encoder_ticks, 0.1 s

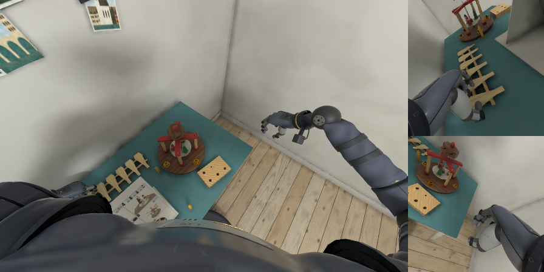R joints 31 50 -40 103 68 -59 -23, 520 -218 264, 5 -3 -100, 58 81 1, 30, tips 15 25 124, 24 69 125, 7 70 126, -9 40 65, -21 39 60. L joints -30 41 29 53 101 -70 -102, 164 576 43, -9 -13 -99, -84 54 0, 24, tips 16 -19 107, 17 -74 107, 6 -43 74, -10 -40 66, -22 -39 60. Torso joints 881. Base. Camera 118 11 818, 52 8 -85, 15 -99 0
2401,2620,1595,3216,2821,1375,1784,30,15,25,124,24,69,125,7,70,126,-9,40,65,-21,39,60,1701,2519,2377,2648,3199,1247,889,24,16,-19,107,17,-74,107,6,-43,74,-10,-40,66,-22,-39,60,881,0,0,2048

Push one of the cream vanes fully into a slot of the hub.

2401,2620,1595,3216,2821,1375,1784,30,15,24,125,24,69,125,7,70,126,-9,40,66,-21,39,60,1711,2523,2371,2627,3195,1245,876,25,16,-19,107,16,-74,107,6,-43,74,-10,-40,66,-21,-39,60,881,0,0,2048
